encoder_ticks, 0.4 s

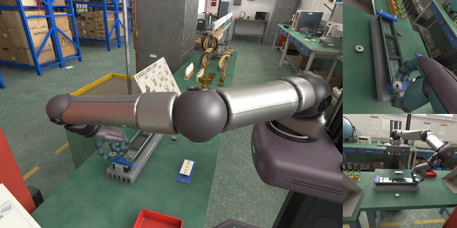R joints -47 85 -72 53 -135 -99 -56, 589 134 915, 1 0 -100, -60 -80 -1, 37, tips 15 20 124, 24 73 125, 7 73 125, -10 40 64, -22 40 59. Torso joints 752. Base. Camera 258 587 1376, 24 -84 -49, -95 -30 4
1514,3020,1230,2651,507,926,1409,37,15,20,124,24,73,125,7,73,125,-10,40,64,-22,40,59,752,0,0,2048

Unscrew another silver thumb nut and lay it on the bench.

1709,2997,1364,2510,694,759,2018,38,15,20,124,24,73,125,7,73,125,-10,40,66,-21,39,60,751,0,0,2048
